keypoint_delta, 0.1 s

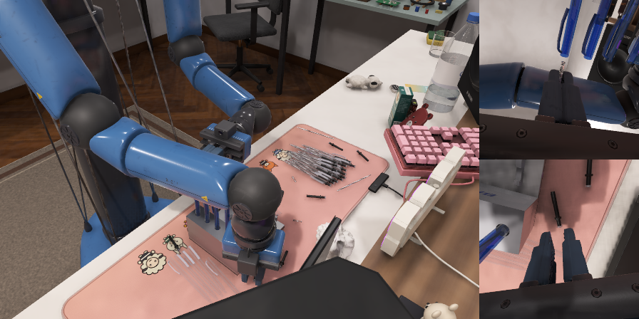R 28 580 364, 2 100 6, 96 0 -27, 15. L -75 435 491, -50 -5 -86, 86 0 -50, 4. Base. Camera 1375, 0 64 77, 100 -1 0

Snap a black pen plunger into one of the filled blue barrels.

R500503499500499502500499502 L499500500497500503505500498
